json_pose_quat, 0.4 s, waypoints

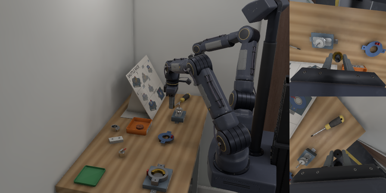R 346 -455 999, 0 0 -100, -61 -80 0, 26. L 428 -169 965, 0 -1 -100, -8 100 -1, 33. Base. Camera -4 1431 1737, 32 -86 -40, -94 -34 0
{"right": {"position": [0.346, -0.455, 0.999], "rotation": [0.001, 0.948, -0.319, -0.001], "gripper": 0.026}, "left": {"position": [0.428, -0.169, 0.965], "rotation": [0.000, 0.040, -0.999, 0.003], "gripper": 0.033}, "base": [0.000, 0.000, 0.000]}

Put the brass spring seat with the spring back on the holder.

{"right": {"gripper": 0.017}, "left": {"position": [0.406, -0.239, 0.985], "rotation": [0.001, 0.039, -0.999, 0.002], "gripper": 0.024}}
